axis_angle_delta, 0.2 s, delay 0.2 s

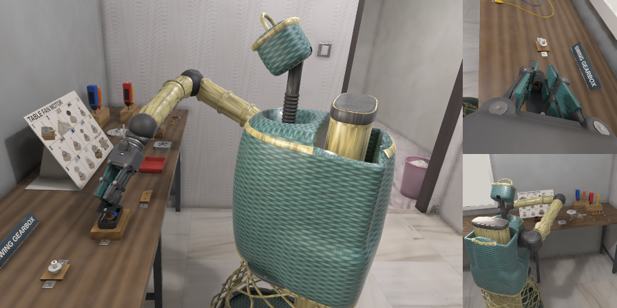R 451 352 923, -3 76 -64, 100 5 1, 19. Base. Camera -164 948 1397, 36 -85 -38, -91 -41 6

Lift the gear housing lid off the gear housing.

position: -2.8 2.9 0.4; gripper: 0.0
base: 0.0 0.0 0.0
